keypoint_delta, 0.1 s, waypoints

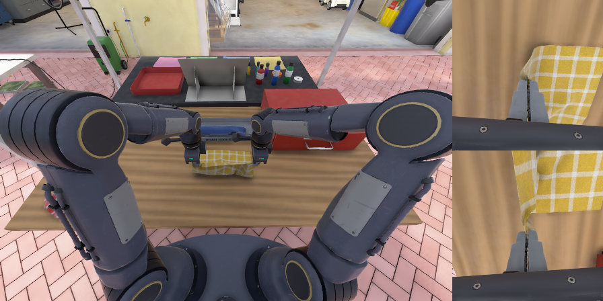R 119 565 384, 0 100 0, 0 0 100, 2. L -119 565 384, 0 100 0, 0 0 100, 2. Base. Head 0 52. Camera 693, 0 78 62, 100 0 0

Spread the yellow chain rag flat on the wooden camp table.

R501512486497499505497499496 L500512487501499495500499504 B500500500 E502499
